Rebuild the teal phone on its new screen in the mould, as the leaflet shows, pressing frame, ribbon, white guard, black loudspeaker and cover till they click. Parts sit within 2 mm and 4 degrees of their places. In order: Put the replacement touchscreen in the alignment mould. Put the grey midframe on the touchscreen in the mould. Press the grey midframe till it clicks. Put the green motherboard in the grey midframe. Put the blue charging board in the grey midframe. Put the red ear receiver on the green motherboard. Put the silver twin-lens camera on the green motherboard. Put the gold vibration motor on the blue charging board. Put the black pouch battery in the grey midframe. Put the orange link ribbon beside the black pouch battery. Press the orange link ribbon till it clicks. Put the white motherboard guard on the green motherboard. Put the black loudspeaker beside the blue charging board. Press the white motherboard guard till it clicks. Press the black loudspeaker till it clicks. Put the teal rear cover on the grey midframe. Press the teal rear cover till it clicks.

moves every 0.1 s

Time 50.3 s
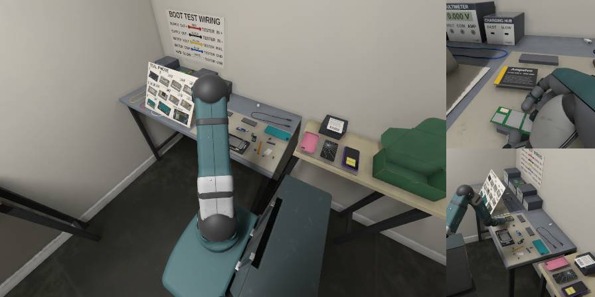C550 R480666434447575539559500581019t517523607i517569607m506544575e497552346 E441550

Ri500495501
Ri500495500
Ri501495500
Ri501495500
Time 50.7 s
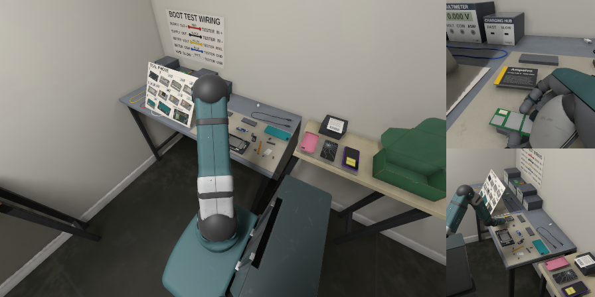C550 R480666434447575539559500581019t516520606i518564608m506543575e497552346 E441550

Ri501495500
Ri500495500
Ri500495500
Ri500495500
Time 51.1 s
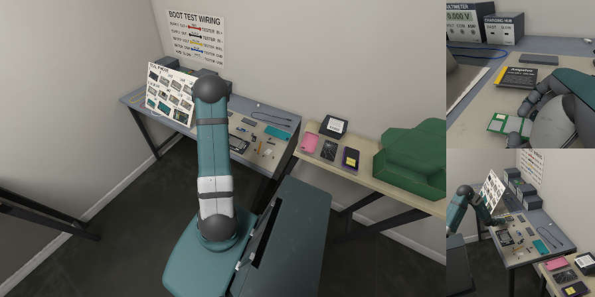C550 R480666434447575539559500581016t516519607i518558608m506543575e497552346 E441550

Ri501495500
Ri500499499
Rt500503499i500498498m500500498
Rt500504499i500498498m500500497
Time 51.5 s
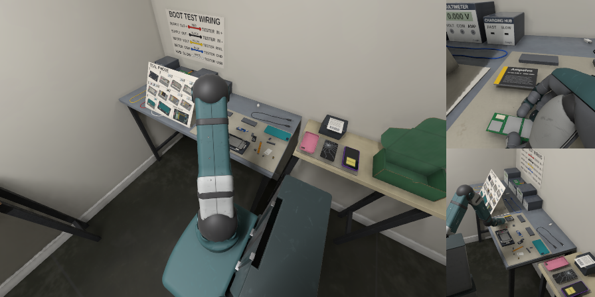C550 R480666434447575539559500581016t516520607i518557608m506544574e497552346 E441550

Ri501497498m500500497
Ri501496498m500500497
Rm500500497
Rm500500497
hold
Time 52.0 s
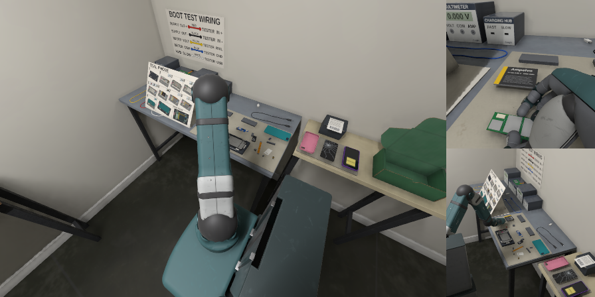C550 R480666434447575539559500581015t516521607i519558609m506544569e497552346 E441550

R500499500m500500497
R500493500
R502486500
R509477501500501500500
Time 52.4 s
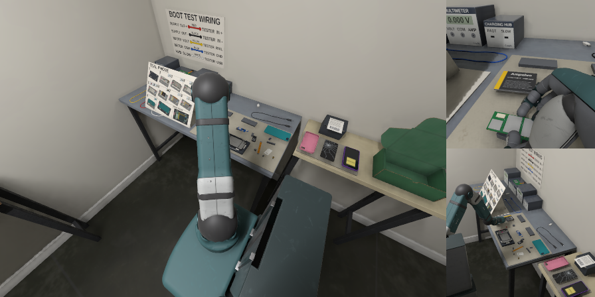C550 R481662434447575539559500580015t516521607i519558609m506544566e498551344 E441550

R519473503500503500500
R536481504499507500500
R552492504499510500500
R561497503500511500500
